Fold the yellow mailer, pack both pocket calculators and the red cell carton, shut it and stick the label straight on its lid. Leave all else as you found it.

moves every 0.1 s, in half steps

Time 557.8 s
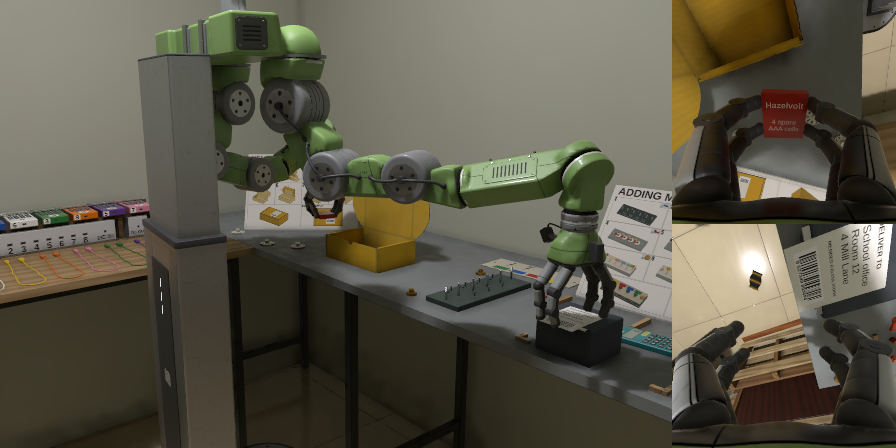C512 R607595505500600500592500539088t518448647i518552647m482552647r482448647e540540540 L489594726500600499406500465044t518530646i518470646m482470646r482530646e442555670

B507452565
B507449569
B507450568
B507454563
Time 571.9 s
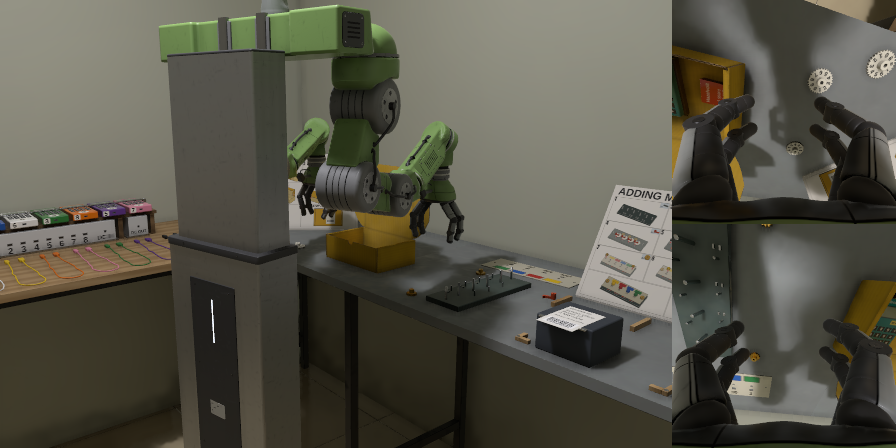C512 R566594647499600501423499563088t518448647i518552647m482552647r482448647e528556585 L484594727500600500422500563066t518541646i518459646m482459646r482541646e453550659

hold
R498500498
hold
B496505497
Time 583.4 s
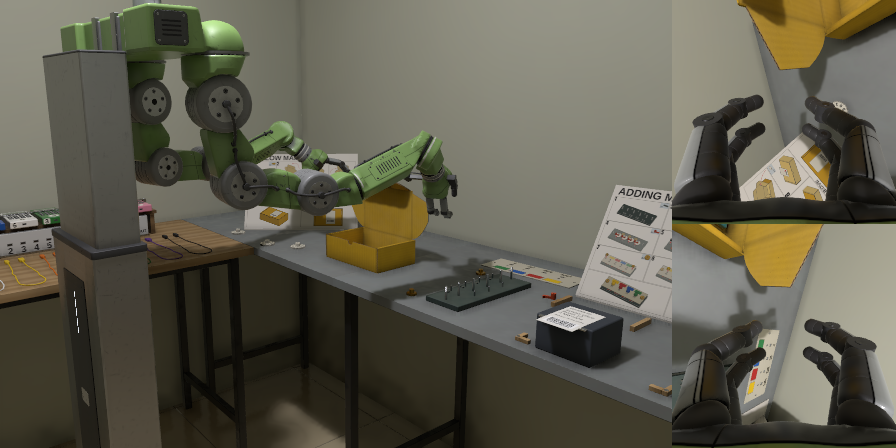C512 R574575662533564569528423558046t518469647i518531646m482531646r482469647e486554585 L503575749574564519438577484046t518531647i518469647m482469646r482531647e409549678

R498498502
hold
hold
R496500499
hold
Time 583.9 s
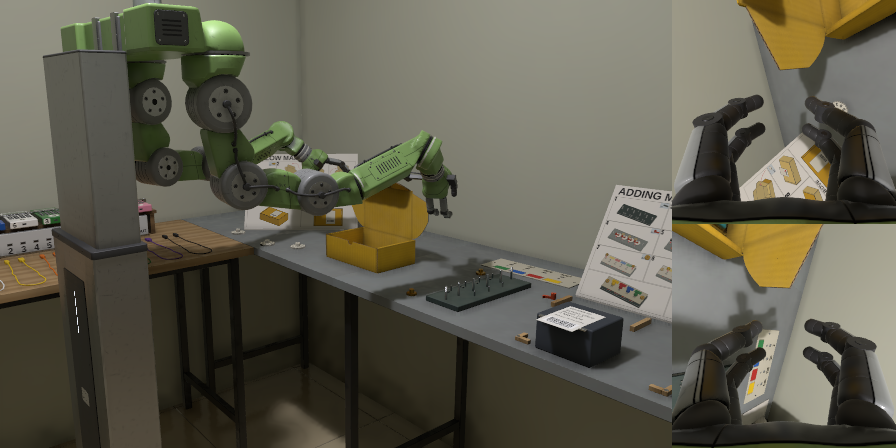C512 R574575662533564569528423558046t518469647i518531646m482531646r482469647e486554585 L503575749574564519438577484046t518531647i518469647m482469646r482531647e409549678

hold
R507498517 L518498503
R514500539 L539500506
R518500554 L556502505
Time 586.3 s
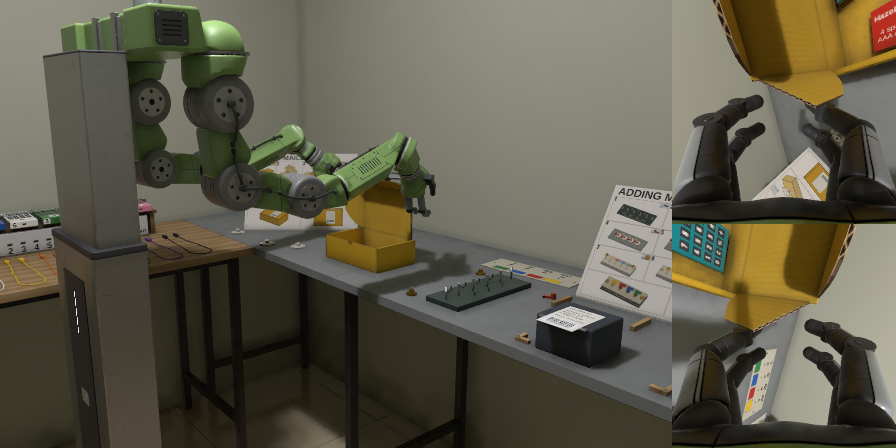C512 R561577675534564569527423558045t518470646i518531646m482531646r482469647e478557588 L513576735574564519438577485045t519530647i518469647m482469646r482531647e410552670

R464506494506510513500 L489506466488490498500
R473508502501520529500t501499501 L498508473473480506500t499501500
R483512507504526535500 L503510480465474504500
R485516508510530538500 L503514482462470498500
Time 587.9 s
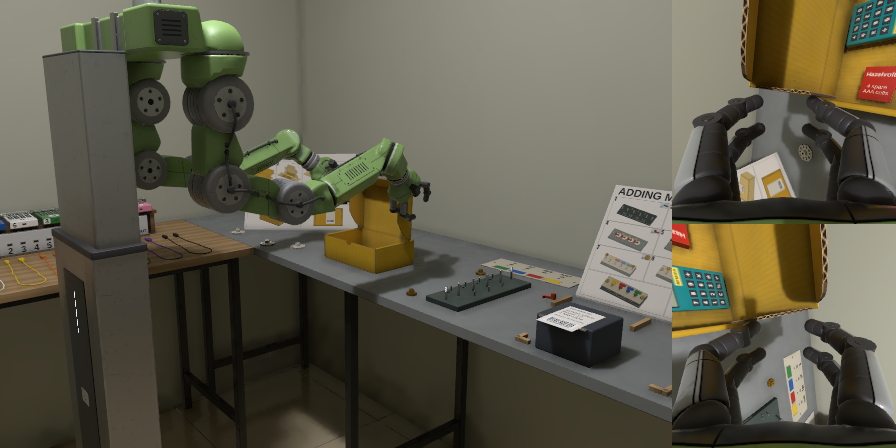C512 R555578674535561571556426536048t519467646i518531646m482531646r482469647e472559585 L511578729576562520453574453047t519532647i518469647m482469646r482531647e407554665

R523472494487466457500 L498474524544534501500
R521476493486468461500 L498476522540532502500
R513484494492480476500t500501501 L498482514526520502500t500499500
hold
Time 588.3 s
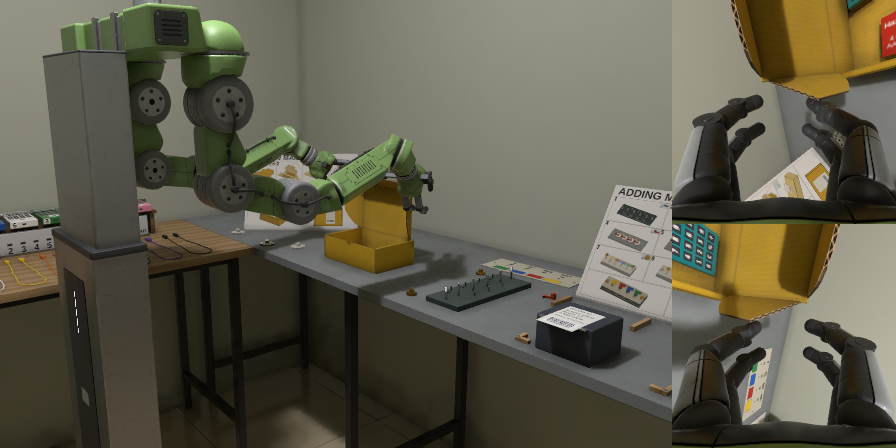C512 R560573673536558574526418552047t519468646i518531646m482531646r482469647e476559586 L511573733579558520444581485047t519532646i518469647m482469646r482531647e407554668

R496498497500500498500
L498498498500500498500
hold
hold
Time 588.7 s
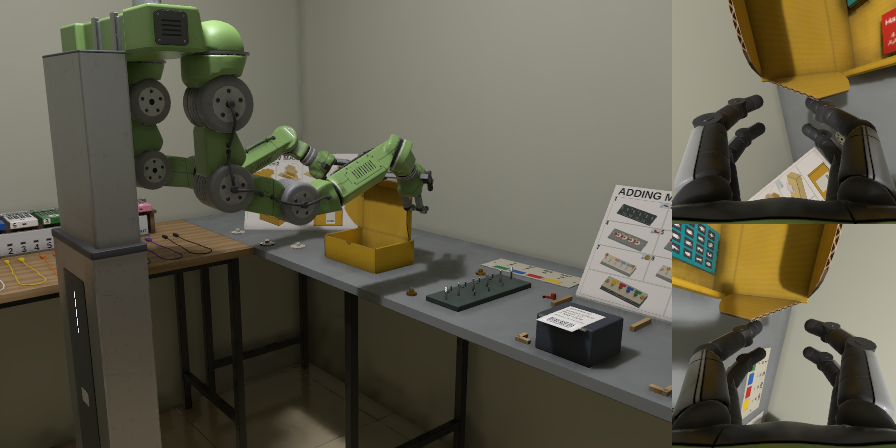C512 R559573673536557574525418552046t519469647i518531646m482531646r482469647e475559585 L511573733580557520444582486046t519531647i518469647m482469646r482531647e407554667

hold
hold
R491494521495494491500 L519496485510508502500
R481492542493488483500 L537492472517514505500
R482496538493488483500 L535496473520514503500
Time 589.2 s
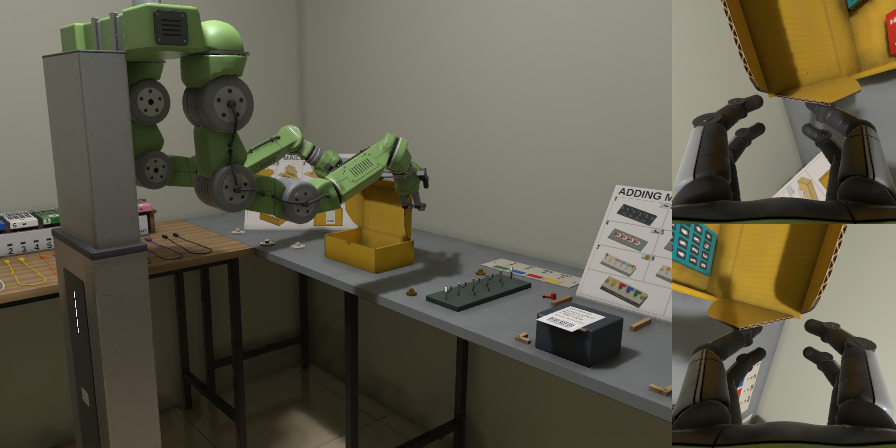C512 R557573679536557574516418555046t519469647i518531646m482531646r482469647e475559588 L516572730579557520442581497046t519531647i518469647m482469646r482531647e409554667

R486502524496490485500 L524500479516512499500t499500500
R492506513502494488500 L510508485511506496500
R493512503507498493500t500500499 L501514492505502493500
R487512492509500495500 L489512490502500490500
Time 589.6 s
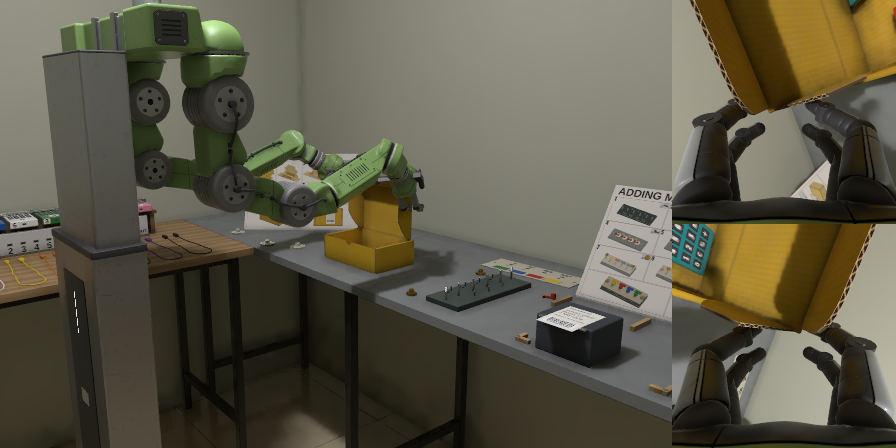C512 R556574681537554576508417555046t518469647i518531646m482531646r482469647e474561588 L518574728582554520444583505046t518531646i518469647m482469646r482531647e410556666

R478510484509500495500 L481508483502500490500
R467508478509500495500 L472508475502500490500
R461508476509500495500 L464508470502500490500t501501500
R455512475509500497500t500499501 L463512466502500490500
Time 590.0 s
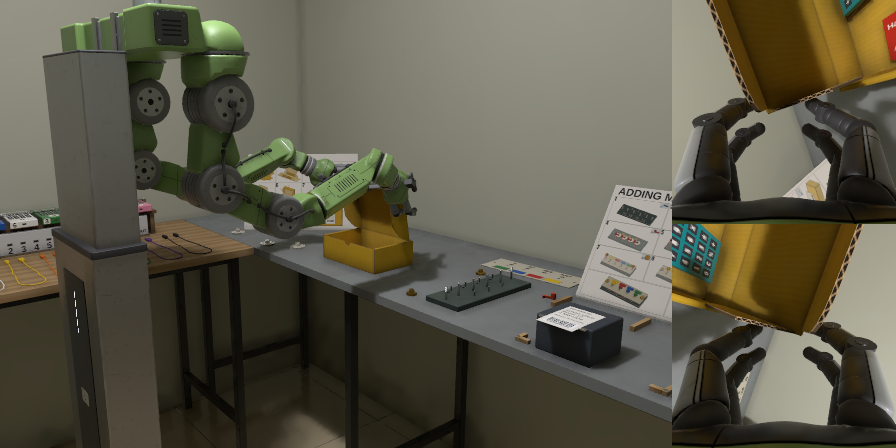C512 R549576676539547579505413549046t518469646i518532646m482531646r482469647e466566582 L512576722586547521451587507046t518531646i518469647m482469646r482531647e403561660

R454516472509500497500 L462516461502500490500
R459522475509500495500 L465522466502500490500
R467530478509500495500 L470528473502500490500
R472540483t501499500 L475538480
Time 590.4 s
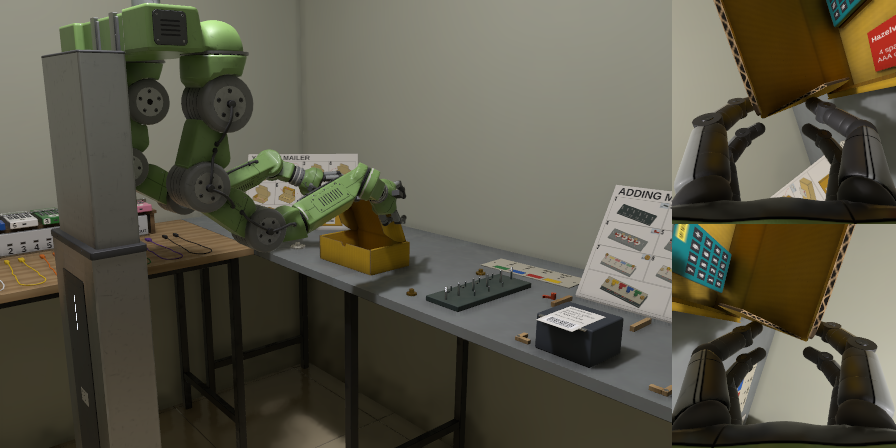C512 R542580672541541581502410544047t518469647i518532646m482531646r482469647e457572575 L506580716588542522456589508047t518531646i518468647m482469646r482531647e394567652

R478546484i500499500 L481546483
R484550487i500498500 L484550489
R489548490 L487548494t501500501i500501499
R495530495 L492530497
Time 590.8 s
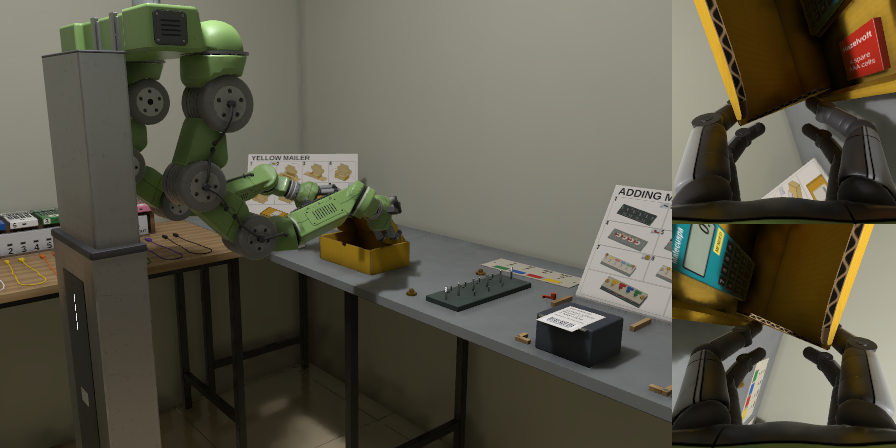C512 R539591669541541582502410544048t519469647i518532647m482531646r482469647e452575571 L502591714589541522456590508047t519531647i518468647m482469646r482531647e390570649

R498510498i500497500
hold
Lt500501500i500502500
R496498497i500497500 L499498496
R484494489 L486494486t499501500
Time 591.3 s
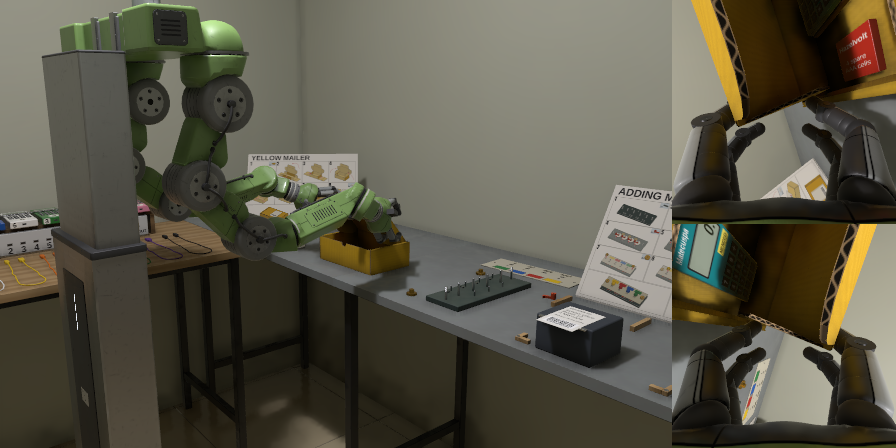C512 R538591669541541582502410544047t519468647i518532647m482531646r482469647e452575571 L502591714589541522456590508047t519531647i518468646m482469646r482531647e389571649

R473492481i500497500 L476492476i500502500
R475502482 L477500480
R488512488t500501501 L485512490
R503520494 L495530503t500499499
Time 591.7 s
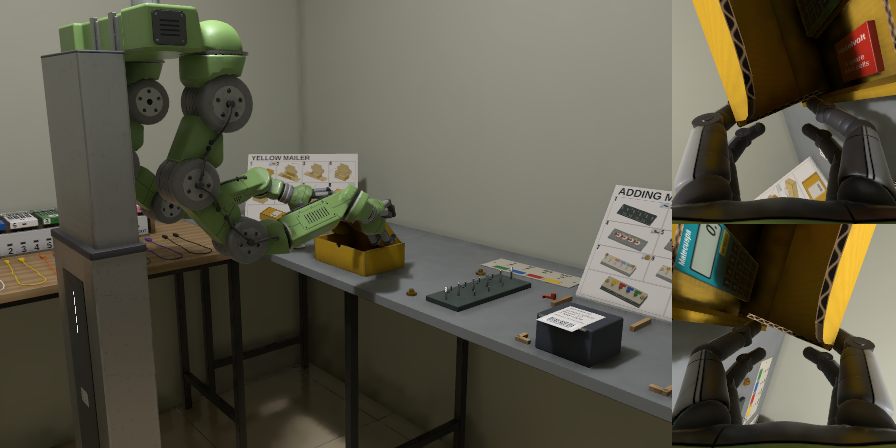C512 R534592665541541582502410544046t519468647i518531647m482531646r482469647e448576568 L498592710589541522457590508047t518532647i518469647m482469646r482531647e385571645

R510522500t500501500 L500540510
R508514499i500498499 L501536508
Rt499501500i500501500 L500524502
Rt499501500i500502500 Li500503500
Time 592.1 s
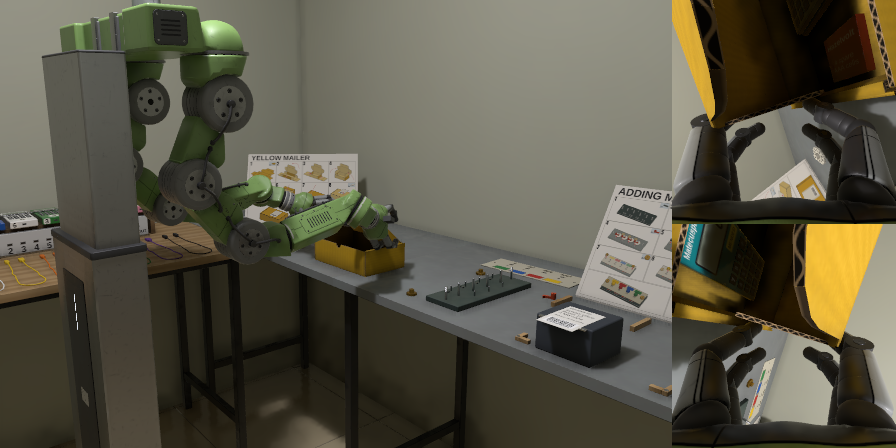C512 R536595665541541582502410544045t518468647i518529647m482531646r482469647e449576568 L498598712589541522457590508044t518527645i518468647m482469646r482531647e386573646

hold
L498508498t501505502i500504500
Rt501502499
R500498500t501499499i500503500m500502500r500498500 Lt501506502i500505500
R505492497t501496499i500505500m500505500r500495500 Lt500507502
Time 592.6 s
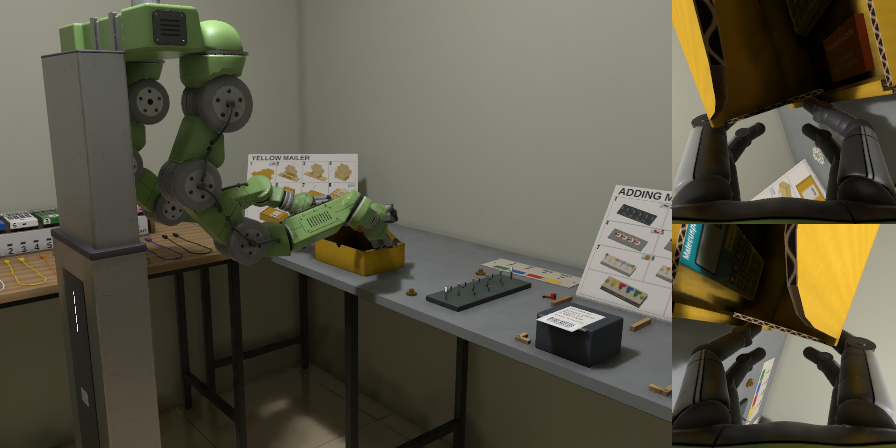C512 R536595665541541582502410544049t518467647i518532647m482532646r482468647e449576568 L498598712589541522457590508044t519527646i518468647m482469646r482531647e386573646

R505486493500500502500t500495499i500505500 L499508496500500500500t500508502
R502484488490506511500t500496500 Lt500509502i500505499
R497486483481512519500t500499500
R493480479471520530500 Lt500510501
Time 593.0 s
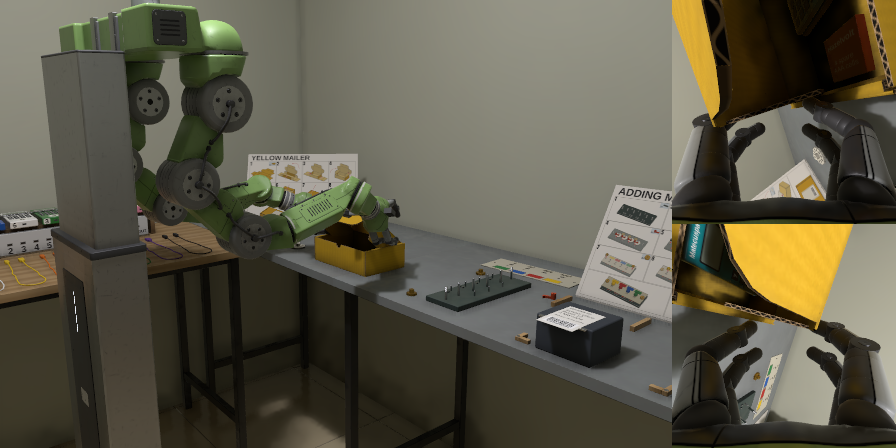C512 R536592662541552575514415552057t519463646i518536647m482536646r482464647e450574569 L498597712589541522457590507043t518528646i518469647m482469646r482531647e386573646

R490474474461526540500
R488470476456528546500 Lt500511501
R483470479454530545500 L498510498
R480472485452530545500e562432567 Lt501512502
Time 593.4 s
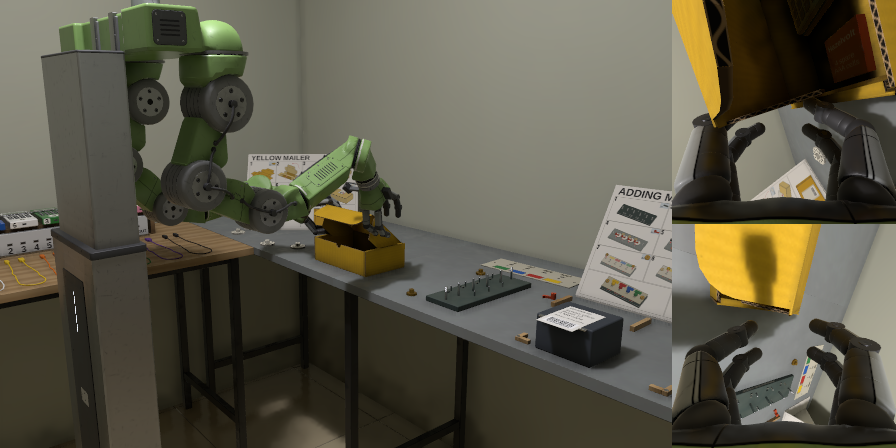C512 R534588657534580549545440566057t519464646i518536647m482536646r482464647e458562578 L498597712589540522457590507044t518528646i518469647m482469646r482531647e386573646

R480472489452530545500
R479472491456528544500 Lt501512502i500504499
R479476491461524538500 Lt500512502
R483480495469518531500 Lt500513502
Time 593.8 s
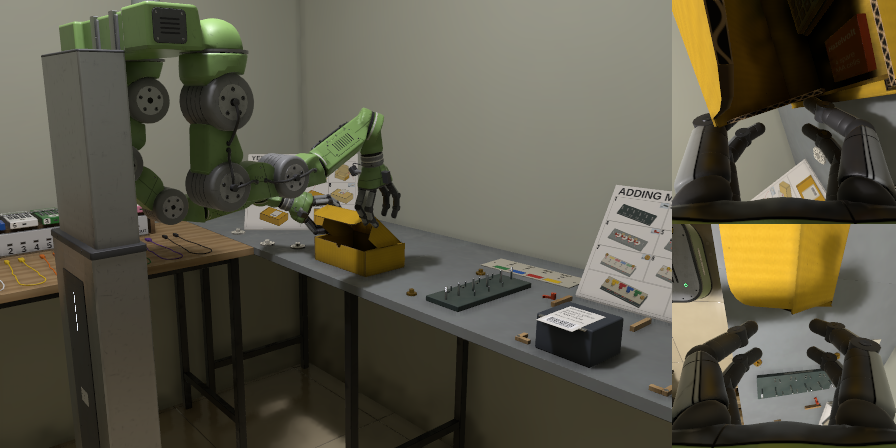C512 R528583653511599512573483567057t519464646i518536647m482536646r482464647e469546591 L498597712589541522457590507044t519529646i518469647m482469646r482531647e386572646

R481484503476514524500
R472490522485510516500 Lt500514502
R460496544492506509500
R451504563 Li500503499
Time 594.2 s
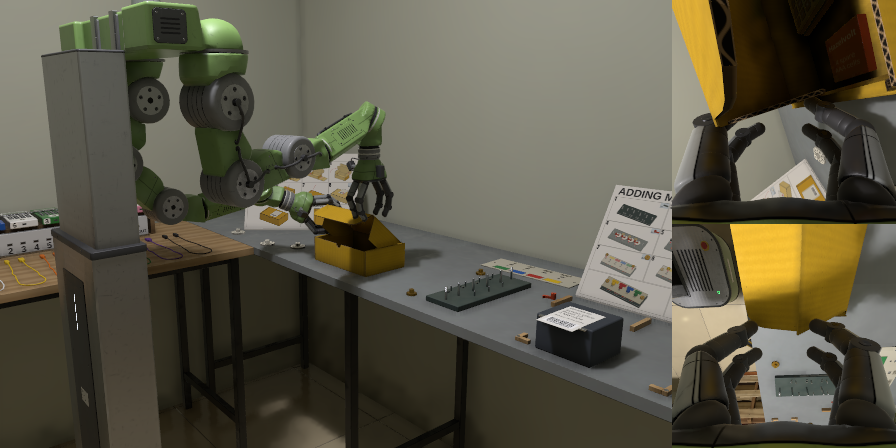C512 R523581658502600502578497563057t519464646i518536647m482536646r482464647e472536599 L498597712589541522457590507044t519530646i518470647m482469646r482531647e386572646

R448508573498500502500 Lt500514501
R455510564
R468510548502500498500 Lt500515501
R481514529512500488500
